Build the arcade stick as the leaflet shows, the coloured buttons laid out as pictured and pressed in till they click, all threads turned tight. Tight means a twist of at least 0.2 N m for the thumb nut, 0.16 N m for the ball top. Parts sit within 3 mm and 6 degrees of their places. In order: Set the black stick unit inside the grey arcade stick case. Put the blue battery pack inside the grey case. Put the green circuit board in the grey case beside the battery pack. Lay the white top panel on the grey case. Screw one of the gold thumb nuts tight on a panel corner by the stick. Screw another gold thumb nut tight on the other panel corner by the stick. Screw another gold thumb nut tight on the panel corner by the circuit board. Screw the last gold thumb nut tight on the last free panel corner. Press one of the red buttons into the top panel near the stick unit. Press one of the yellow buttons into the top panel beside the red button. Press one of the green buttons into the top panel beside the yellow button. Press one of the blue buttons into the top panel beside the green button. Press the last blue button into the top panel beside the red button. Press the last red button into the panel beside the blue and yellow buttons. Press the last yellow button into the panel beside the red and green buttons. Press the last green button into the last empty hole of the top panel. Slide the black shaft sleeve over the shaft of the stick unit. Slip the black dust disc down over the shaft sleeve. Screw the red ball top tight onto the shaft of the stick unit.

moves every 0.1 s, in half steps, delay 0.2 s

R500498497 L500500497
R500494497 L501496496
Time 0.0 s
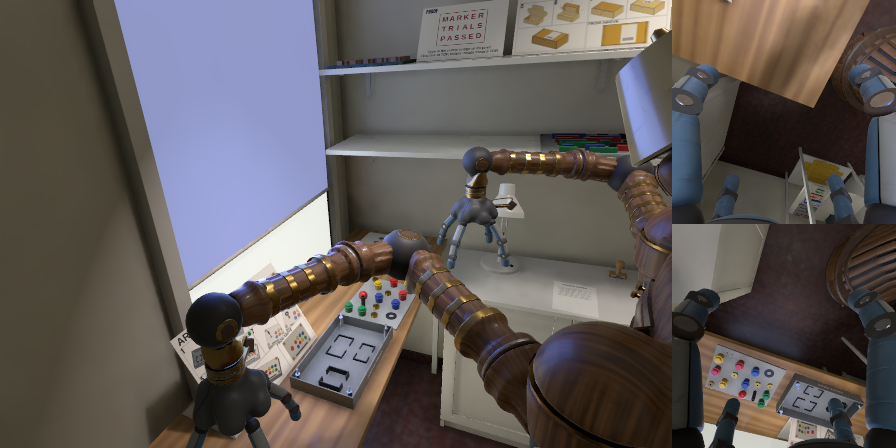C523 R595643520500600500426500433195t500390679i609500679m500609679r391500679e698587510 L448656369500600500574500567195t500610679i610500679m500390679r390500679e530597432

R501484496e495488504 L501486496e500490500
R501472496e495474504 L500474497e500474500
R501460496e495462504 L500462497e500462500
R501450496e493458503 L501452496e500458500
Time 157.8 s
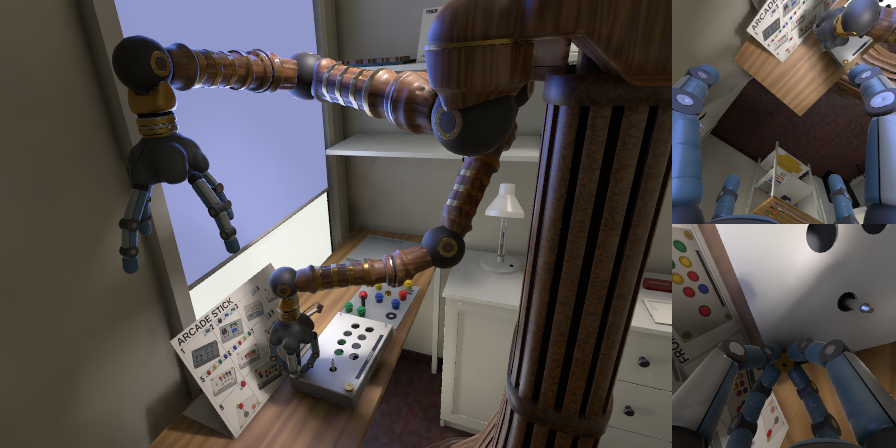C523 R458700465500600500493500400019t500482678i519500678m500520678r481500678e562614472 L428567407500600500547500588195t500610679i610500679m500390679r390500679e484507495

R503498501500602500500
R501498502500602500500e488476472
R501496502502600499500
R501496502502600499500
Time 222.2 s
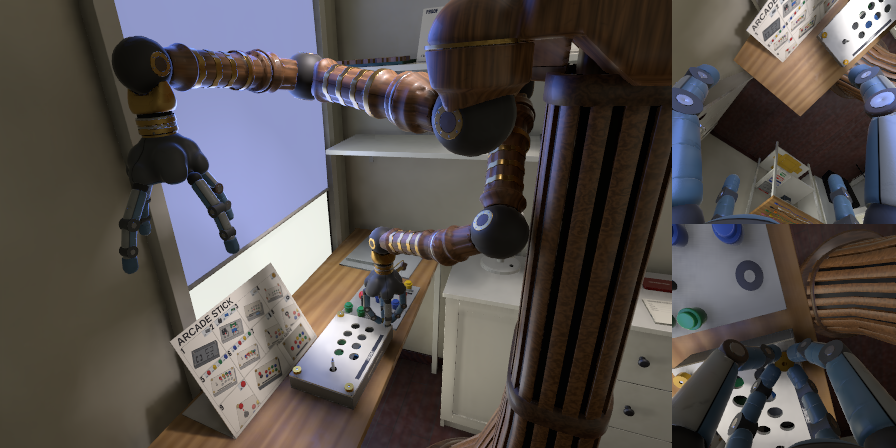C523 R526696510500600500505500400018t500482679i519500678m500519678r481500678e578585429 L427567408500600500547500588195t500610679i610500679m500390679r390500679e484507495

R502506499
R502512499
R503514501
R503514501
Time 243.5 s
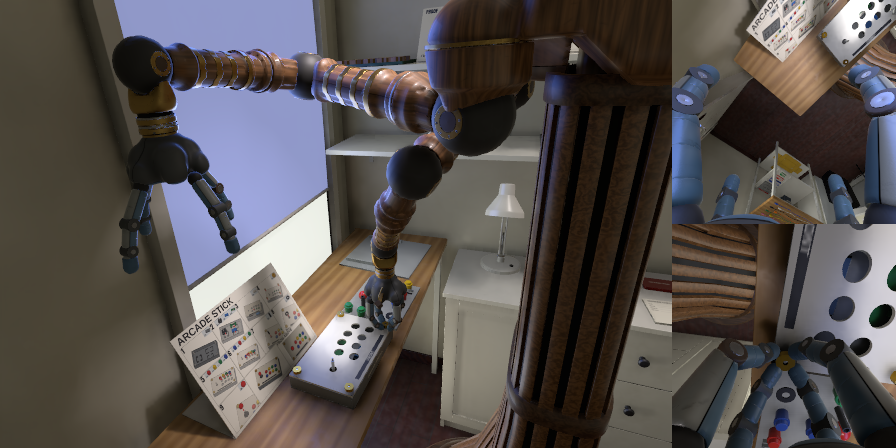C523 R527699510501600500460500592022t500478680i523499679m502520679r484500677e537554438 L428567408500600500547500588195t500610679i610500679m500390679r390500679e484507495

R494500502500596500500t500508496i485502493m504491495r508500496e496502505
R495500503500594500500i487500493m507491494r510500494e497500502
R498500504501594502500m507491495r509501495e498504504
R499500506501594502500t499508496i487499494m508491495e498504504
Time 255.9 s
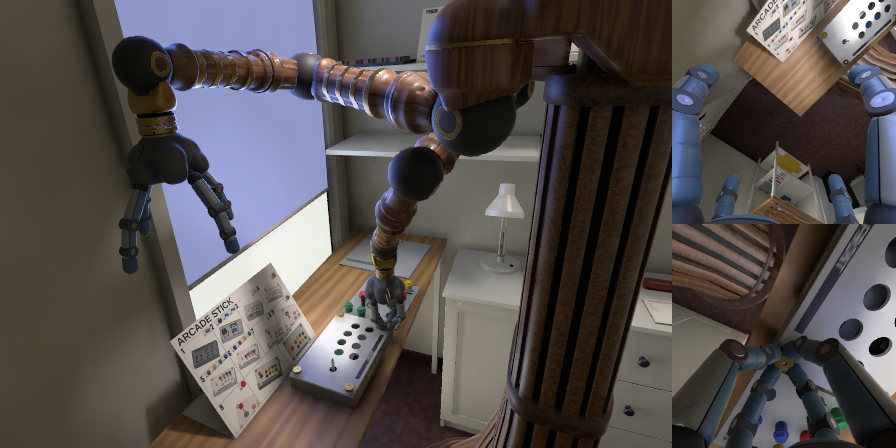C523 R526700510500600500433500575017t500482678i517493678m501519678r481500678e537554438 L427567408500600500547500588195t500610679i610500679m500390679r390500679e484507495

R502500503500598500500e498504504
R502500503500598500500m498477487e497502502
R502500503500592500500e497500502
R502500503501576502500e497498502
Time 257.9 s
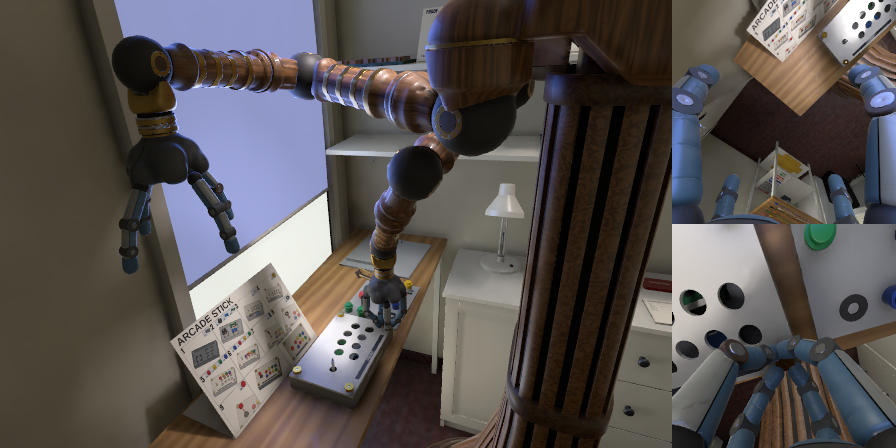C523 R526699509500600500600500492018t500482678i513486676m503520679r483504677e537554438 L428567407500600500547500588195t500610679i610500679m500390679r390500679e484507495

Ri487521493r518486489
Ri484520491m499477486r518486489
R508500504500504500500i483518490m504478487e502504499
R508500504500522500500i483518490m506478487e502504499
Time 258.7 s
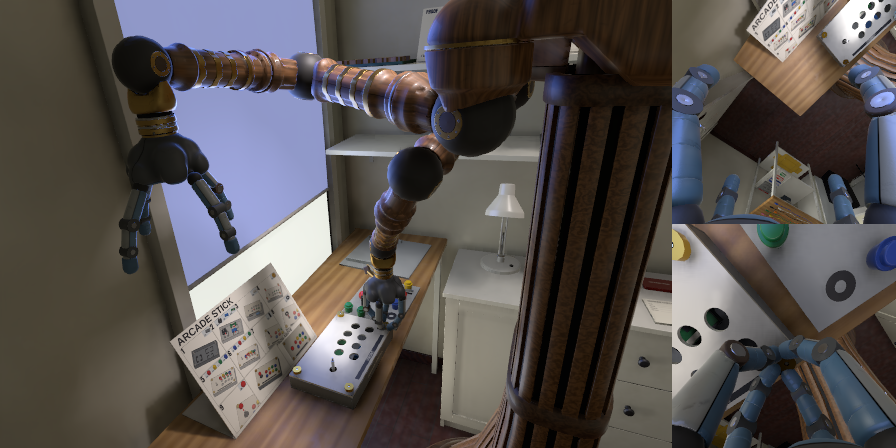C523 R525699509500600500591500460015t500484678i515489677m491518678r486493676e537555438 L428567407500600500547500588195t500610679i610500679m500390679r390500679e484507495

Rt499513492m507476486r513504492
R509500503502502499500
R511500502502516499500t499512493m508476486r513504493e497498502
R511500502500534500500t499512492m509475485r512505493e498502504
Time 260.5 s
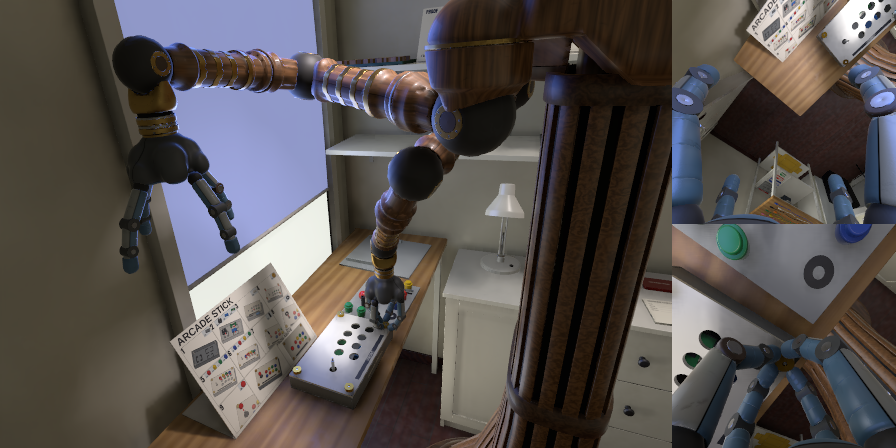C523 R526699510500600500579500438024t500481677i518491677m495524679r480496677e537554438 L428567408500600500547500588195t500610679i610500679m500390679r390500679e484507495

Ri503504501r497501501
R503498501500488500500e519518489
R503500501500470500500r501500500
R503500501500442500500e555548475
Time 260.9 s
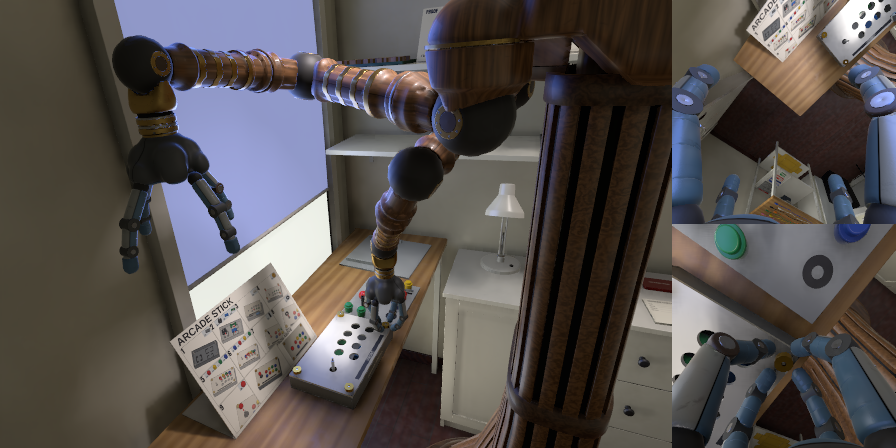C523 R526699510500600500579500438037t500472679i527498679m499529679r471500678e537554438 L428567407500600500547500588195t500610679i610500679m500390679r390500679e484507495

R503500501500418500500
R503500501500406500500e585572476
R503500501498404501500
R504500502498402501500
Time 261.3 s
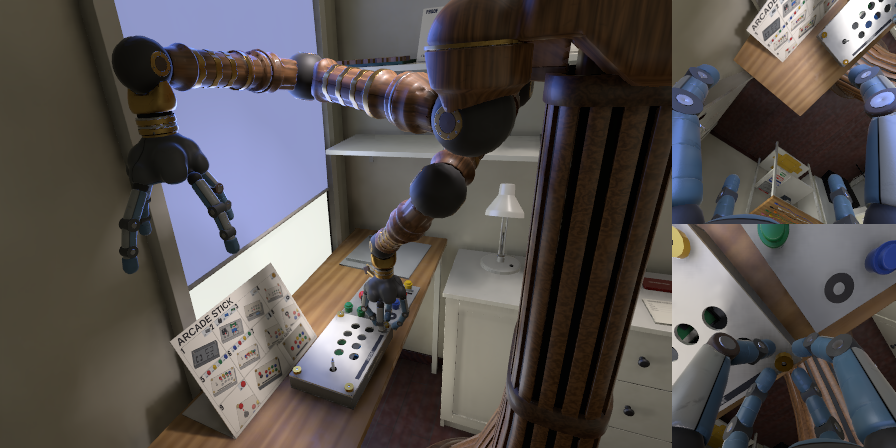C523 R526699510500600500597500475037t500472679i528499679m499529679r472500678e550564432 L428567407500600500547500588195t500610679i610500679m500390679r390500679e484507495

R502500503498402501500e587576499
R501500502498404501500
R503500501498406501500
R503500501498410501500e542538512
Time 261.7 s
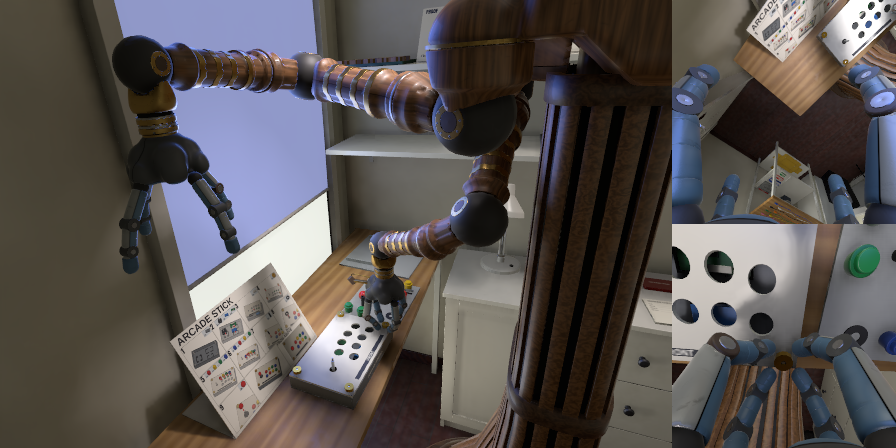C523 R526699510501600500588499548037t500472679i528499679m499529679r472500678e570580429 L428567407500600500547500588195t500610679i610500679m500390679r390500679e484507495

R503500501498416501500e509512506
R500500500498418501500e495502503
R501500502500420500500e494500502
R503500501500420500500e491498501
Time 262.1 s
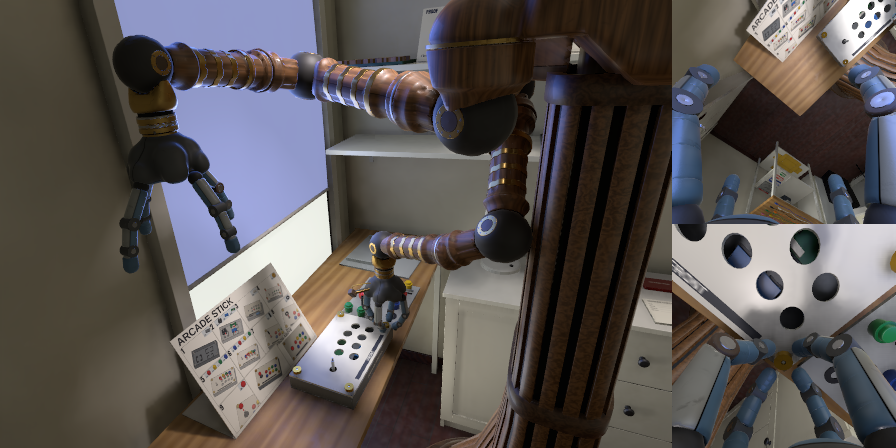C523 R526699510500600500537500593037t500472679i528499679m499529679r472500678e580589430 L428566408500600500547500588195t500610679i610500679m500390679r390500679e484507495

R503500501500420500500e490496500
R504500502500420500500e491496501
R503500501500418500500m502499499e505508504
R502500499498418501500e508510504
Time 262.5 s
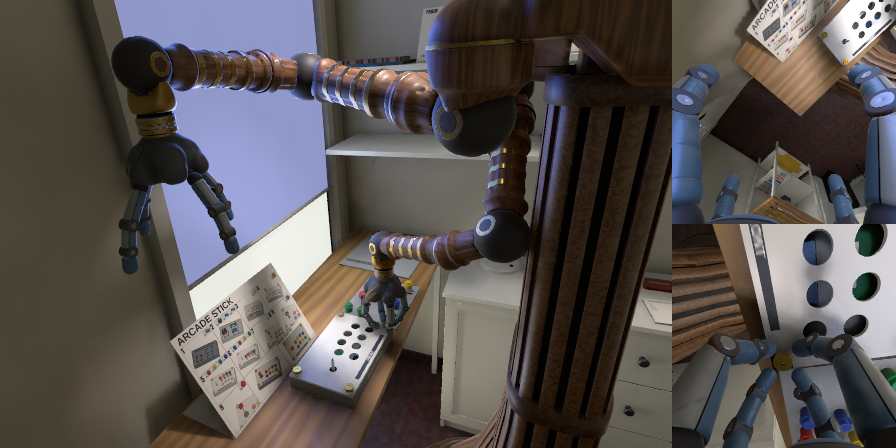C523 R526699510500600500476500597037t500472679i528499679m498529680r472500678e580588430 L427567407500600500547500588195t500610679i610500679m500390679r390500679e484507495

R501500497498420501500m506497498e499504503
R498500494498418501500m507496498e494498502
R497498492498418501500i501500501m511496499e496498501
R496498491498418501500m515496499e497500499
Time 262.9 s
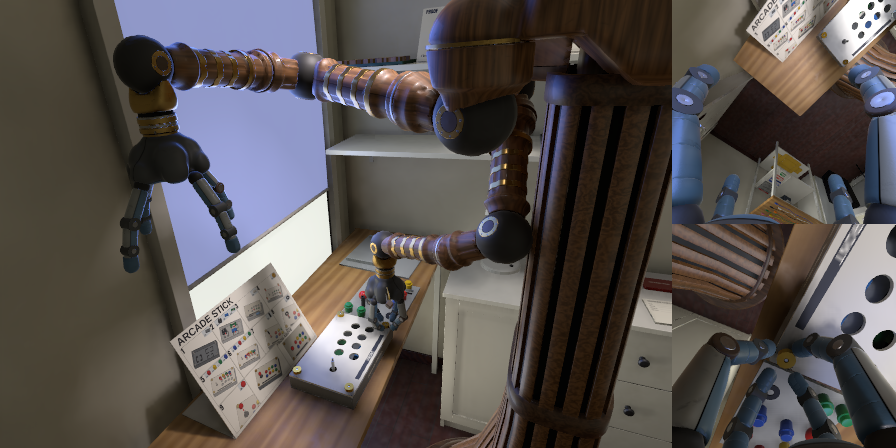C523 R527700511500600501425500566039t500472679i527500678m489530679r472500678e581589430 L428566408500600500547500588195t500610679i610500679m500390679r390500679e484507495

R501500497500418500500m509499500e497502502
R504500502500426500500t500505500i495500500m501497500r504500500e488496501
R505502504500444500500m499497501e474484498
R504502502500464500500t500505500i495500500m498496501r504500500e472482497
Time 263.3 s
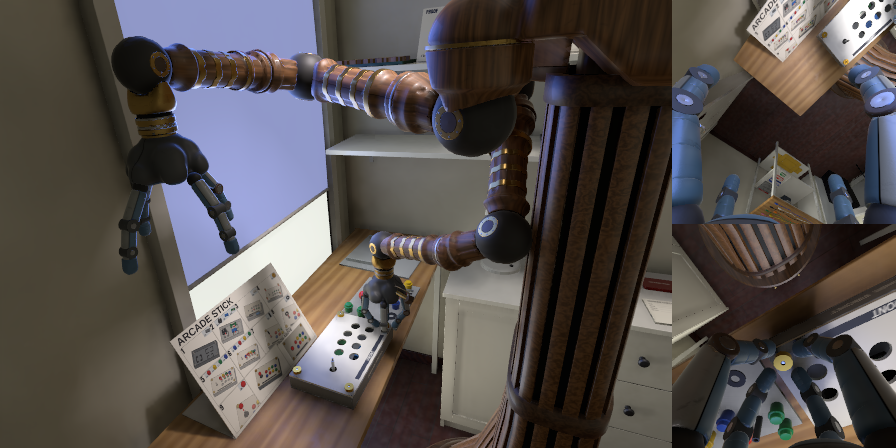C523 R526699509500600500400500509035t500472679i528500679m501527678r472500678e581589430 L427567407500600500547500588195t500610679i610500679m500390679r390500679e483507495

Rt500505500i495499500m499496500r504500500
Rt500500499i495499500m500495500r504500500
Rt500500499i495500500m500495500r504500500
Ri501500500m500495500r505500500
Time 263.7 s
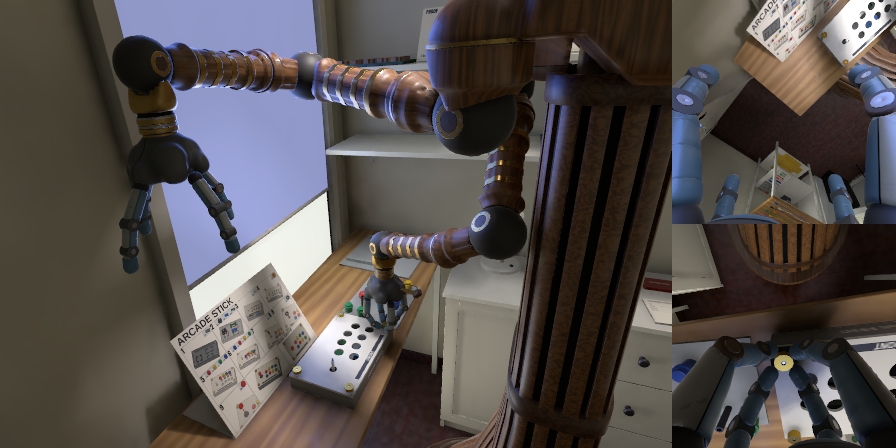C523 R526699510500600500402500479027t500476680i522500679m500523679r476500679e577586430 L428567408500600500547500588195t500610679i610500679m500390679r390500679e484507495

R502502503500512500500i499500500m500499500r500499500e469480497
R502504503500534500500t500506498i491500496m500492496r507500496e429448495
R504502502502550499500t500511495i482500491m499485491r515500491
R504502502502558499500t500514493i477501487m499479487r521500488e436450502
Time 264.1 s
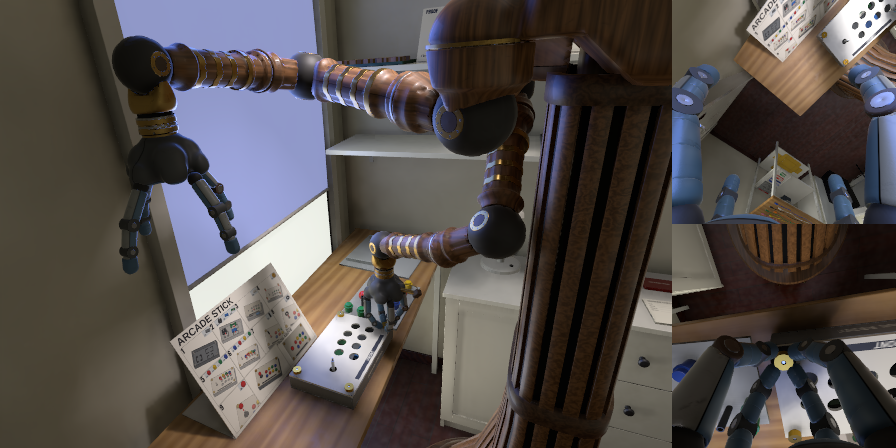C523 R526699510500600500402500483023t500476679i521500679m501519679r480500679e575584429 L428567407500600500547500588195t500610679i610500679m500390679r390500679e484507495

R504500502502558499500t500512493i479502487r520499488
R504500502500558500500r519497488e460472505
R504500502501546502500i480506488m495481489r519494489
R504500502503524501500i480508489m493481489r518492490
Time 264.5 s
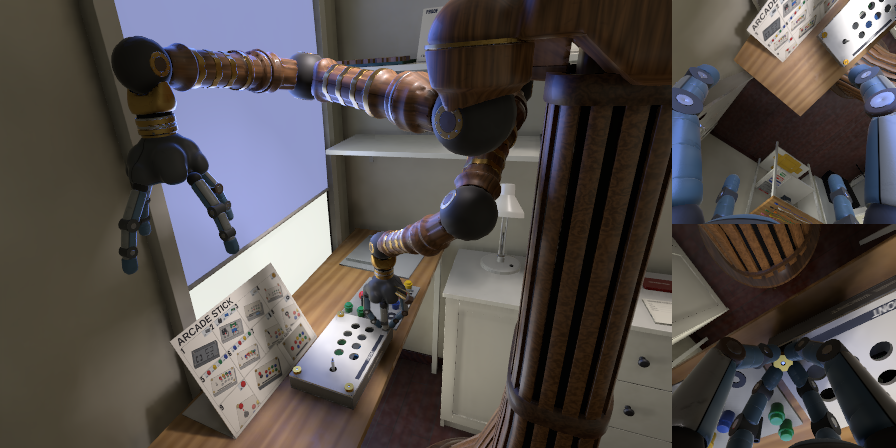C523 R526700510500600500403500522017t500480677i518496678m504517678r482503677e561573429 L427567407500600500547500588195t500610679i610500679m500390679r390500679e484507495

R504500502502508499500i480510489m491481489r518490490
Ri481511489r518489490
Ri481512489m490481489r519488489
R503500505500514500500
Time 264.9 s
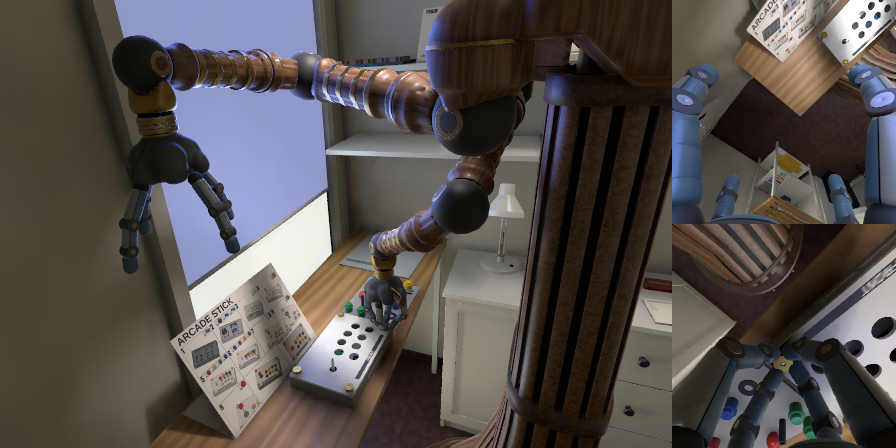C523 R526700509500600500409500542017t500480677i517494677m505517677r482506677e558570429 L428567407500600500547500588195t500610679i610500679m500390679r390500679e484507495

R505500504500540500500i481514489m489482489r519486489
R505500504500558500500
R505500504500566500500i482516489m487482489r519483489e454468517
R505498504500568500500i482518489m486482489r519481488e472482512
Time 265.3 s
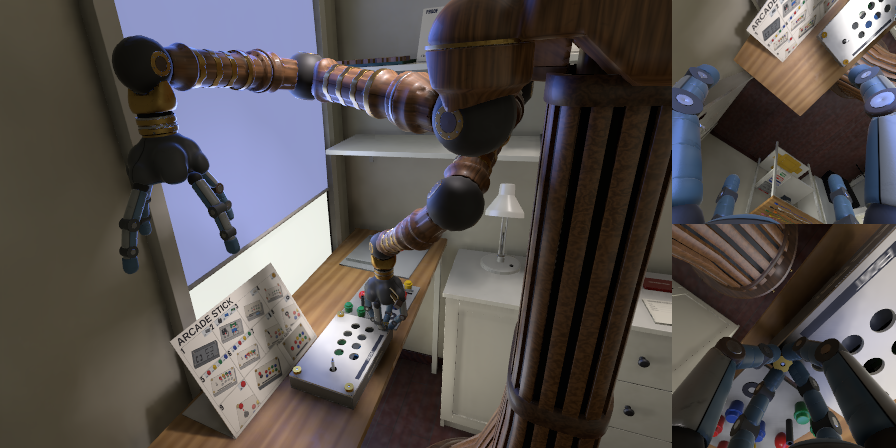C523 R526700509500600500416500554016t500481677i516494677m505517677r481507677e554568430 L428567407500600500547500588195t500610679i610500679m500390679r390500679e484507495

R508498504500568500500i483511489m484485490e489494505
R510500500500556500500i483505489m487486491e491494504
R507502495500530500500t501516492i490493495m494486492r517486490e491494504
Rt500517490i500487501m505493496r515495491e493498505
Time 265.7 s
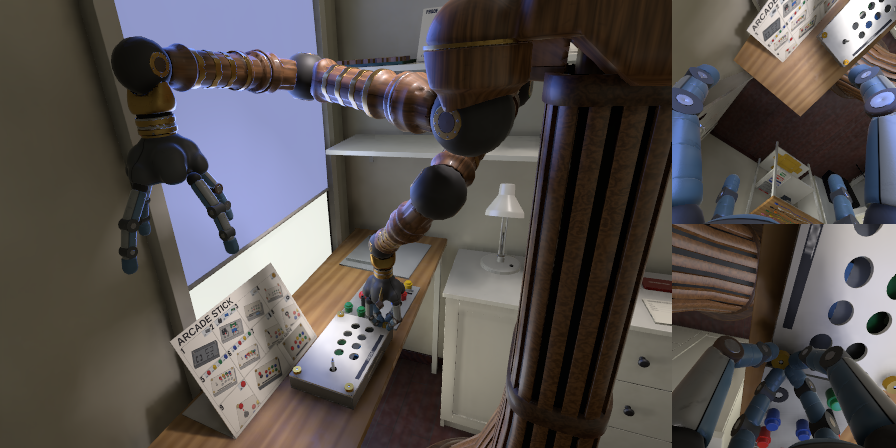C523 R526700511500600500451500587018t500477678i512511675m499515676r483503677e548563433 L427567408500600500547500588195t500610679i610500679m500390679r390500679e484507495

Rt500517490i500482502m510497500r509506496
R497504495t500518490i498479501m511499501r508508496
Rt500510495i498494500m504499500r505504498
Rt500501500i500499500m500500499r500499500
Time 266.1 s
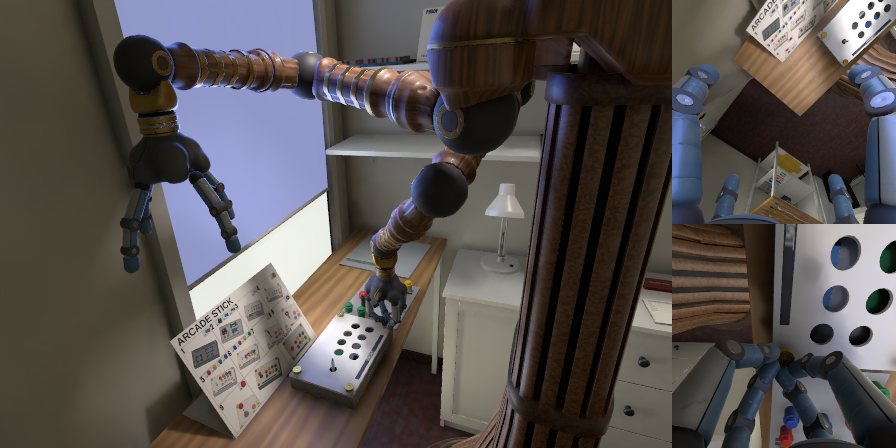C523 R527699511500600501463499593008t500479678i507515671m490507671r489490673e548562433 L428566407500600500547500588195t500610679i610500679m500390679r390500679e484507495

Rt500498500i501500499m500500499r499498499
Rt500498500i502500500m500501500r498499500
Rt500498500i503500501m501502500r498499500
Rt500497500i504500501m502504501r498500500
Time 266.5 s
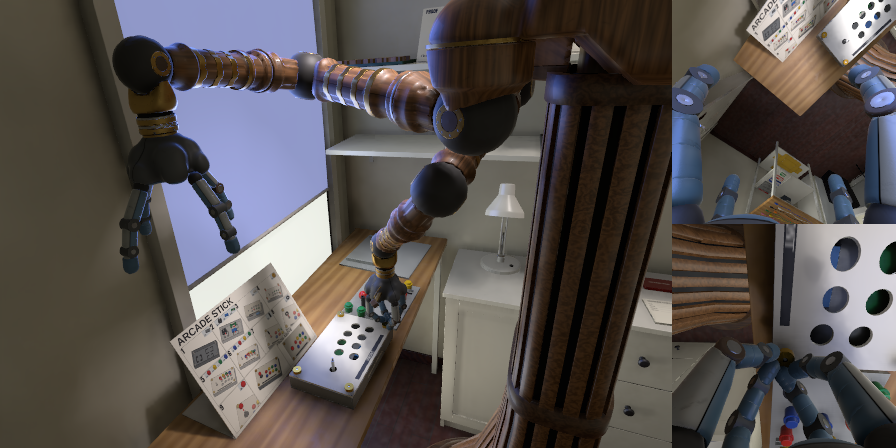C523 R527699510501600501463500593010t500478678i506515670m489508671r488490673e547562433 L428567408500600500547500588195t500610679i610500679m500390679r390500679e484507495

Rt500494500i513496504m504514504r491504502
Ri519495506m508520507r487505504
Rt500498500i521488507m510524509r485506505
Rt500500501i514487506m510515506r492507504
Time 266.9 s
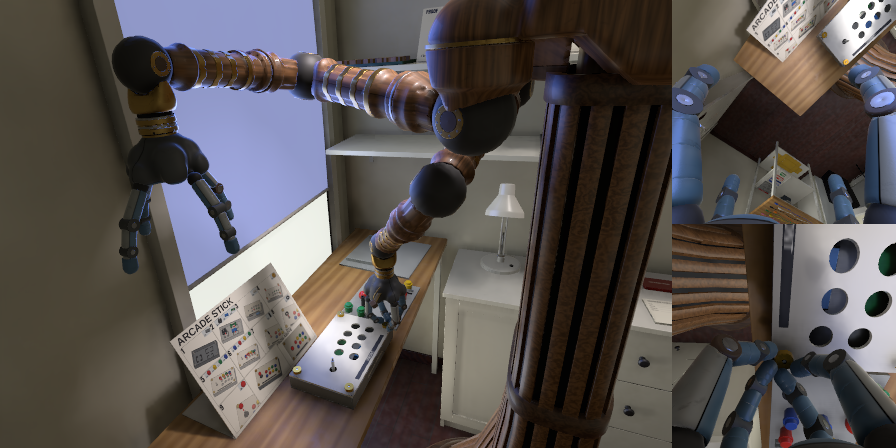C523 R527699510501600500463500593016t500474678i511515671m487510670r484490673e547562433 L428567407500600500547500588195t500610679i610500679m500390679r390500679e484507495

Ri504491502m505504502r497505502
Rt500503499i497496499m503497499r503504499
Rt500508496i488499495m501487495r512501495
R503502501t500513493i481500491m501481491r518501491
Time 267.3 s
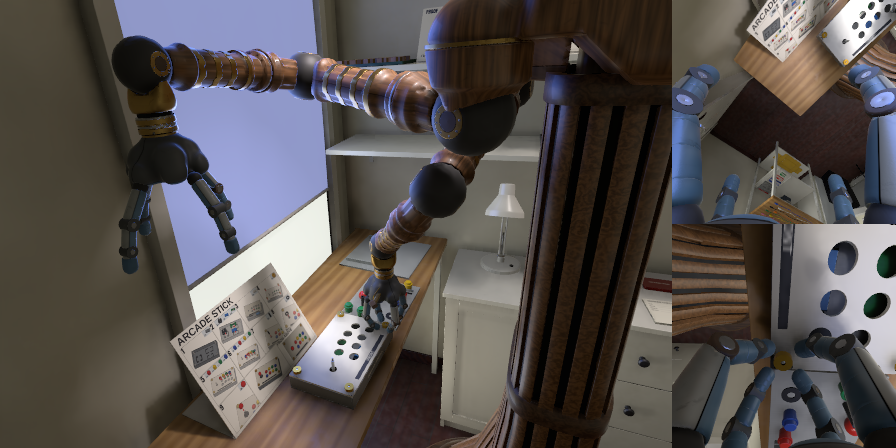C523 R526700510500600500463500593039t500471679i530501678m499530678r471499679e547562433 L428567407500600500547500588195t500610679i610500679m500390679r390500679e484507495

R501502502t500510495i487500494m500487494r514500493
Rt500511495i490500495m500490495r509500495
Rt500512494i488500494m500489494r510500495
Ri487500493m500488493r511500494
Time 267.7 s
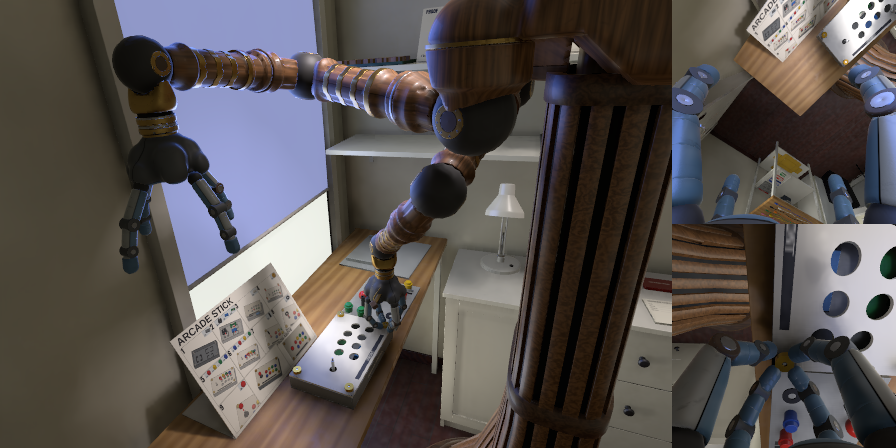C523 R527700510501600500463500593026t500474677i521500675m500520675r481500674e547563433 L428567407500600500547500588195t500610679i610500679m500390679r390500679e484507495

hold
R499500503501512502500e500502500
R499500503501534502500t500513493m500488494e502504499
R498500501501552502500i486500493r509500495e498502501
R496500501501560502500i484500492r506500497e495498503
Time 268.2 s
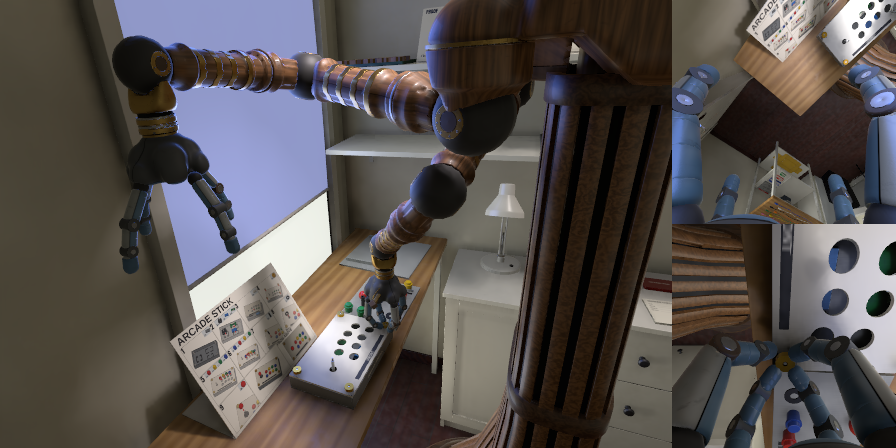C523 R527700510501600499468501595026t500475678i522500675m501520674r482500674e547563433 L428567407500600500547500588195t500610679i610500679m500390679r390500679e484507495

R491500501502566503500r505500497e498498501
R487502502502570503500t500513493e497500502
R486504505502568503500r502500499e488498508
R495504503499562503500t500500501i490504495m503497498r499499501e492500506
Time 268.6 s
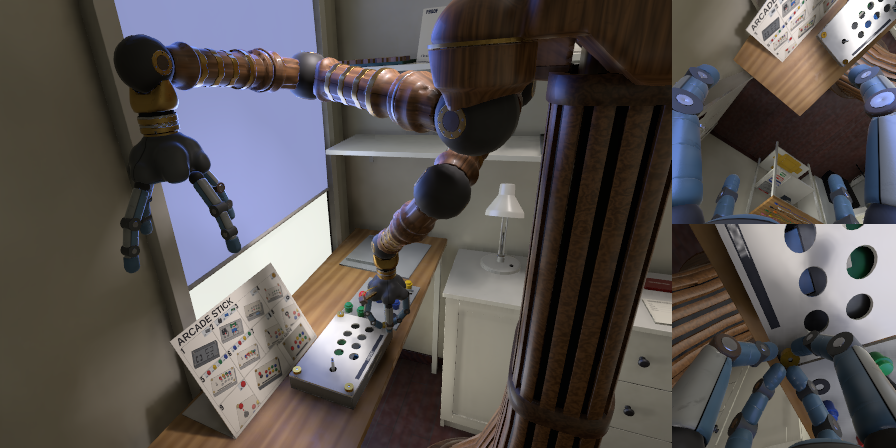C523 R528699510501600500511500599015t500482674i524497676m497516673r489500670e548563432 L428566407500600500547500588195t500610679i610500679m500390679r390500679e484507495

R497506502499550503500t500496502i498506499m503502501r495497504e499506503
R498506504501526502500t500494504i504507502m502505503
R499508503t500496502i505506503r497493503
R500508500i501501501m501504502r494497504
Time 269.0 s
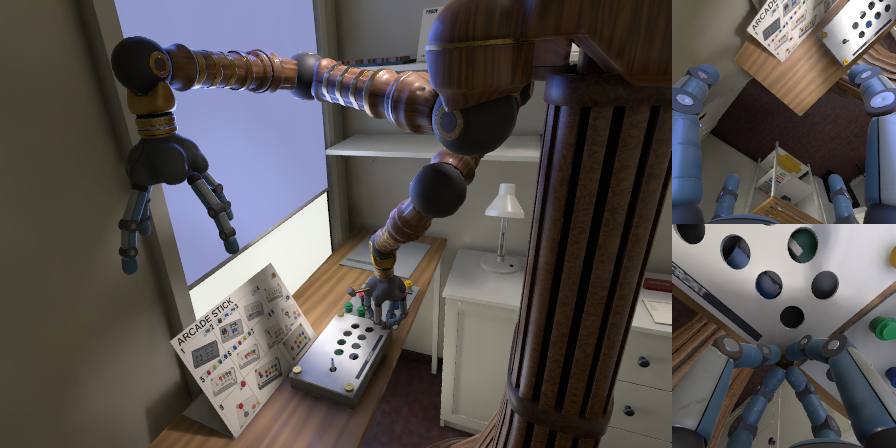C523 R527699510501600500548500588018t500480675i520497675m498517673r484504672e547562433 L427567407500600500547500588195t500610679i610500679m500390679r390500679e484507495

hold
R499506498499512503500e506510501
R499506498499534503500e506512501
R500508500501556502500i499500499
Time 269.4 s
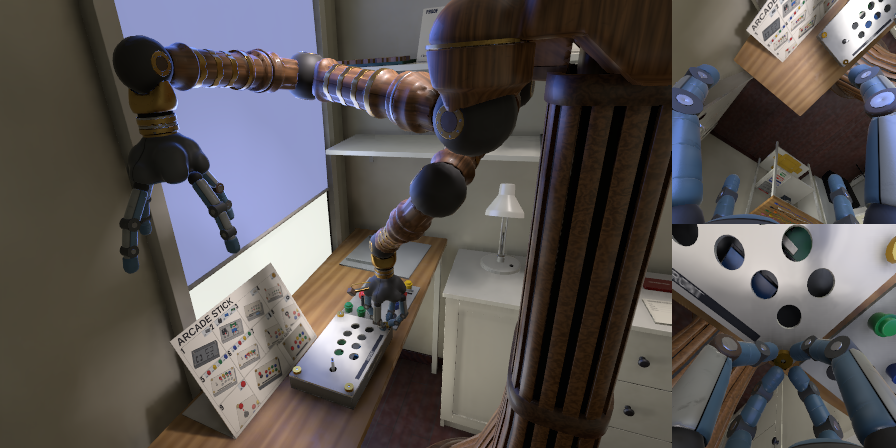C523 R527699510501600500550500586026t500476677i523500676m500522676r484503671e547562433 L428567408500600500547500588195t500610679i610500679m500390679r390500679e484507495

R500508500501576502500e443462529
R499504498498588501500t500501500i498500500m500499500r497497503e434454538
R501500502500592500500t500501500i498500499m500498499r501499500e458468524
R504500502500584500500i497500499m500497499r503500499e485492510
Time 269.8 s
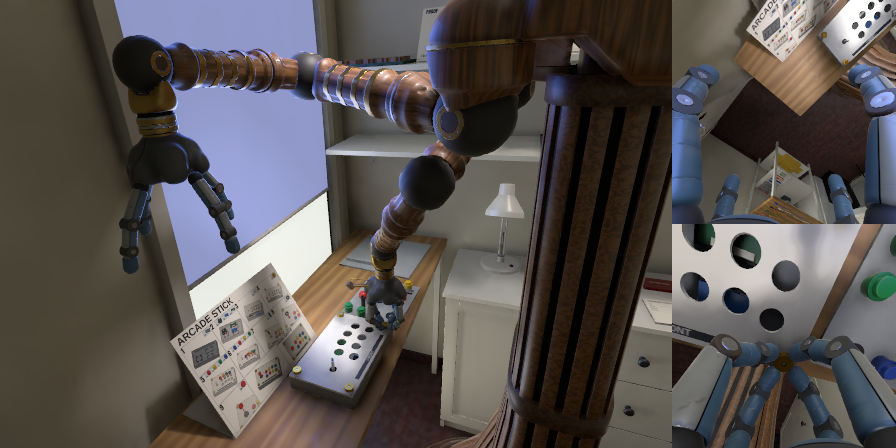C523 R526700510500600500584500554024t500478676i522500676m500522676r479501675e542559435 L428567407500600500547500588195t500610679i610500679m500390679r390500679e484507495

R506500501500568500500t500501500i496500498m500496498r505500498e497500502
R504498499500548500500t500502500i496500499m500495498r506500498e498500501
R503498501500522500500t500503499i495500498m500495498r506499497
Rt500504498i493501497m500494498r507499497
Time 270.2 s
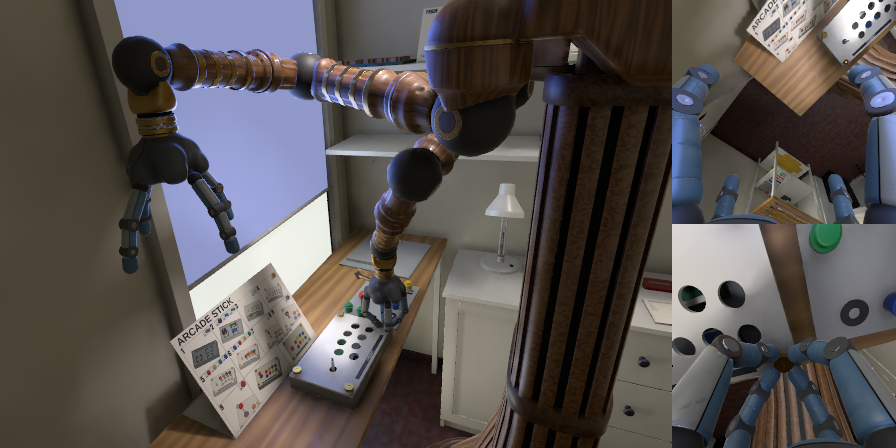C523 R526700510500600500600500499021t500479676i520500675m500520675r480501676e537555438 L428567407500600500547500588195t500610679i610500679m500390679r390500679e484507495

R501500502t500505497i492501496m500493497r508499496
Rt500506498i491501496m500492497r509499496
Rt500506497i490501495m500491496r510499495
Rt500505498i492501496m500492496r509499496
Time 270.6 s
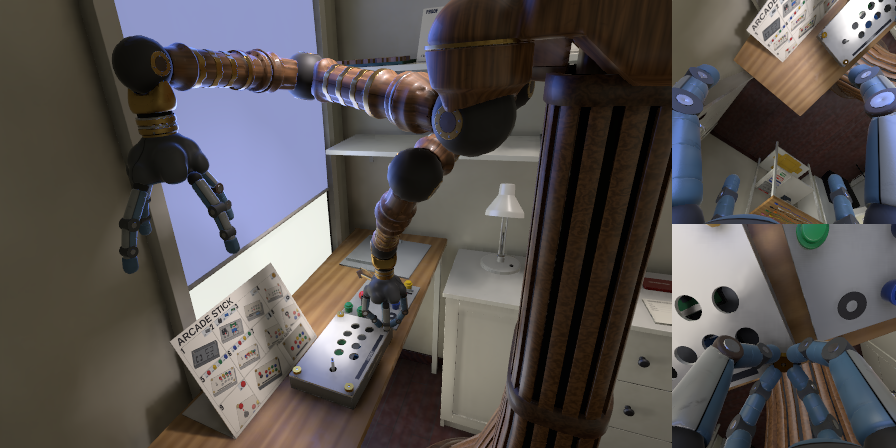C523 R526700510500600499600500494019t500480676i519499675m500519675r480501676e537555438 L428567407500600500547500588195t500610679i610500679m500390679r390500679e484507495

Rt500502498i497500498m500497498r503499498
Rt500499500i501500500m500501500r499500500
Rt500498500i501500500m500501500r499500500
Ri501500500m500502500r499500500
Ri501500500
R503500501500498500500
R503500501500480500500e539532479
R503500501500456500500e572556463
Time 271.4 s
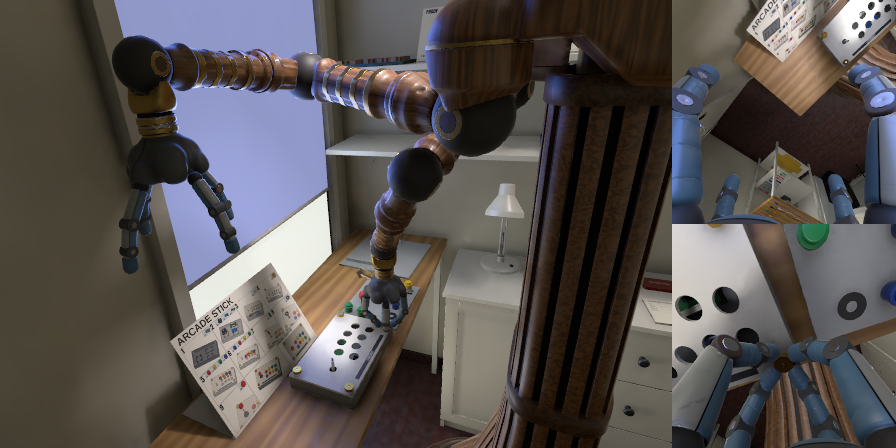C523 R526700510500600500600500494023t500479676i520499676m500521676r479501676e537555438 L428567408500600500547500588195t500610679i610500679m500390679r390500679e484507495

R504500499500430500500
R506500501501414502500
R504500502499412503500
R503500501498416501500e560554493
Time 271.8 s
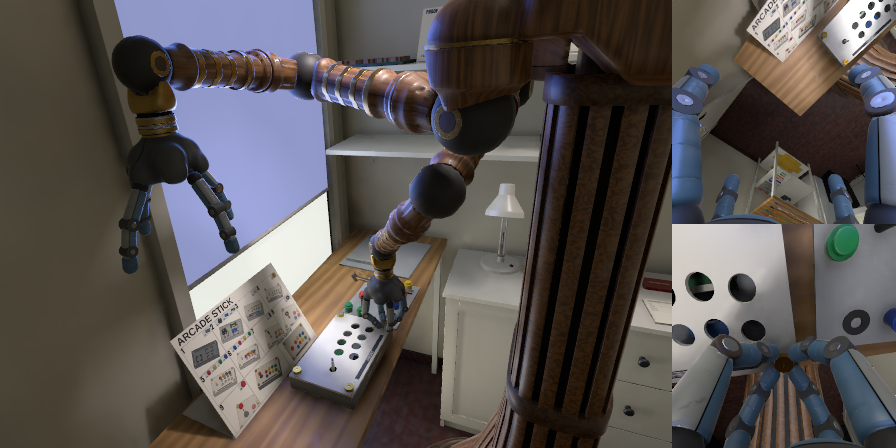C523 R526700510501600500597499525023t500479676i521500676m500522676r478501676e549564432 L428567407500600500547500588195t500610679i610500679m500390679r390500679e484507495

R501500502500414500500
R501500502500410500500
R504500502498410501500t500499500i501500500r499500500
R504500502498414501500
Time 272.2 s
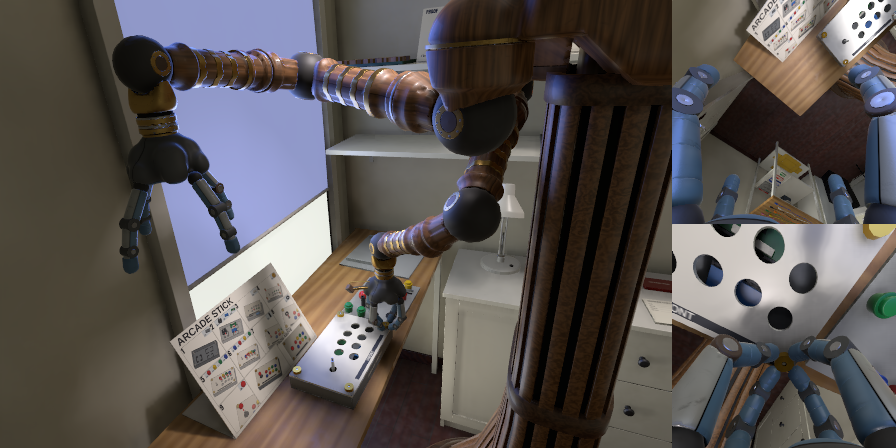C523 R526700510500600500560500580024t500478676i521500676m500522676r478501676e566577429 L428567408500600500547500588195t500610679i610500679m500390679r390500679e484507495

R503500501498418501500e548544513
R503500501498420501500t500498501i502500501m500502501r498500501e514516507
R500500500500420500500t500497501i503500501m500503501r497500501e494500502
R501500502500420500500t500497502i503500502m500504502r497499502e488498501
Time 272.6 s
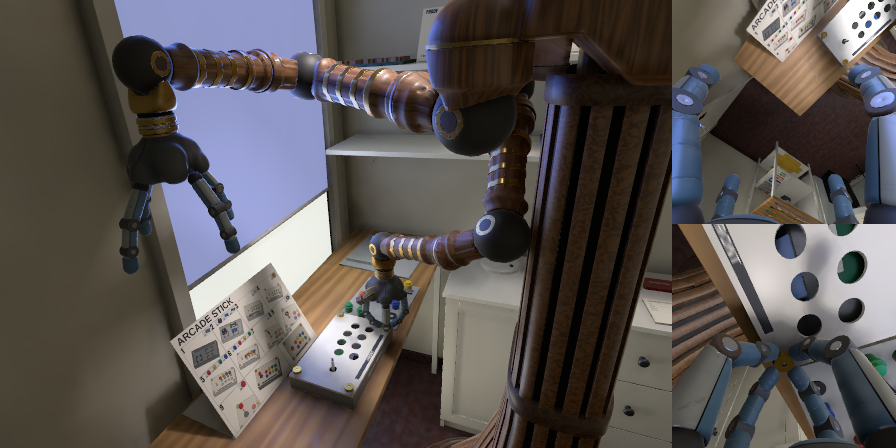C523 R526700510500600500498500600025t500477676i522500676m500522676r478501676e581589430 L428566407500600500547500588195t500610679i610500679m500390679r390500679e484507495

R503500501500420500500e488496501
R503500501500424500500t500500502i500500502m500500502r500500502e497500502
R504502499500434500500t500503502i499500502m500498502r502500502e492498503
R506502501500452500500t500504500i498500501e486494500
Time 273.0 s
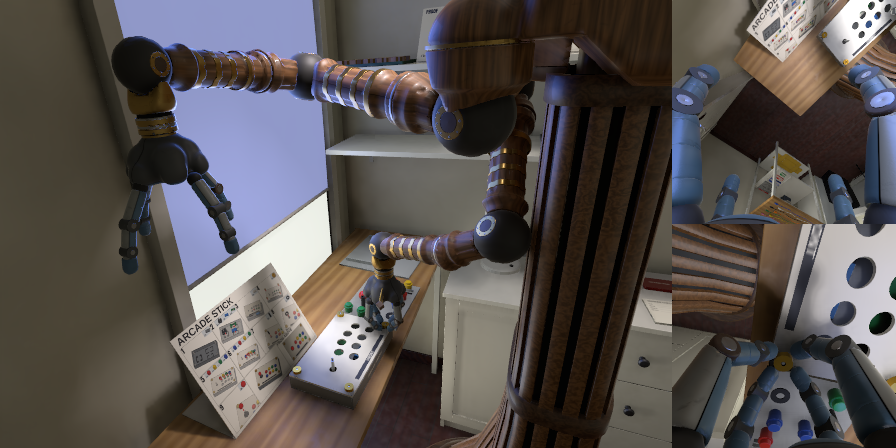C523 R526700510500600500440500580031t500475678i525500677m500525677r476500677e580589430 L427567407500600500547500588195t500610679i610500679m500390679r390500679e484507495

R504502499500476500500t500505500i497499501m500497501r505500500
Rt500506500i496499501m501496501r506500500
Rt500501500i496499500m501496500r506500499
Rt500499499i500499500m501495500r501500499
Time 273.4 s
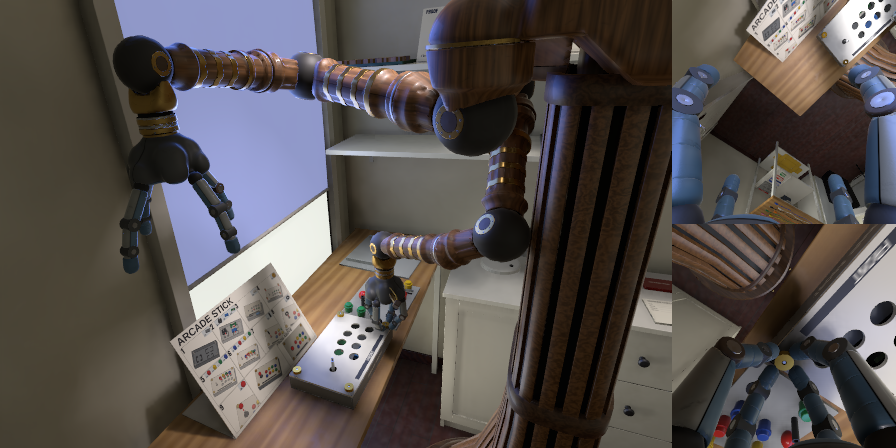C523 R526700510500600500415500553024t500478679i522501678m499522679r478500679e580588430 L428567408500600500547500588195t500610679i610500679m500390679r390500679e484507495

R503506501499510498500t500504498i497499499m501497499r504500498e471486500
R503506501499532498500t500511496i489500495m501490495r513500494e429452495
R504506499500554500500t500516493i481501490m500483490r521500489e415436495
R504504499500570500500t500518491i477501487m498479488r526498485
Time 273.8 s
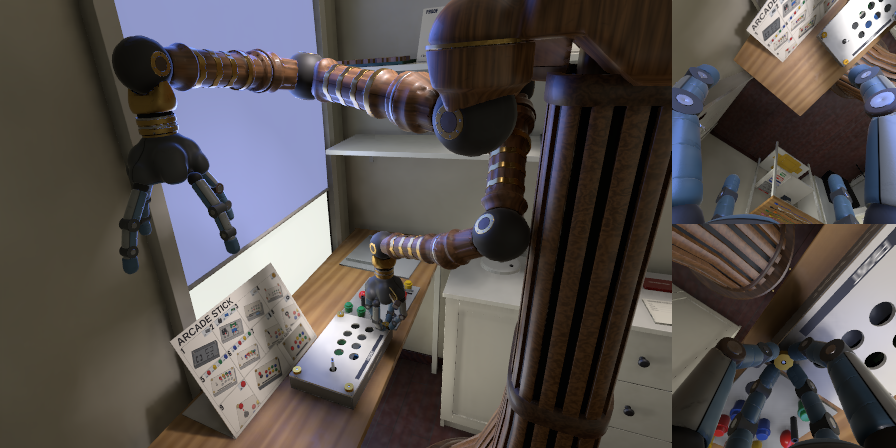C523 R526699510500600500416500555021t500478679i521500679m500519679r479500680e578586430 L428567407500600500547500588195t500610679i610500679m500390679r390500679e484507495

R502504499500580500500i478503487m497480488r526495484e432452507
R502504499500586500500i478505487m494480488r525490485
R500504500500588500500t500519489i478504487m495479487r524491486e426448516
R494504499499588503500i476507487m490479487r515495491
